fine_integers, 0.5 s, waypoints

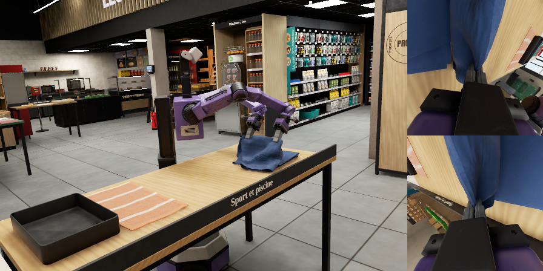R 527 -334 940, -48 -44 -76, 55 52 -65, 7. L 397 -196 940, -47 -44 -76, -55 -53 65, 7. Base. Camera -14 -2051 1361, 7 98 -20, 99 -9 -7
52723,-33384,93960,-10764,-24902,9125,687,39714,-19616,93997,22727,-9792,-3613,650,0,0,0

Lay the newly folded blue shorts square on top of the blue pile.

61199,-25419,88759,-11645,-27070,5234,651,48232,-11669,88773,25551,-11007,-2184,571,-1,0,4
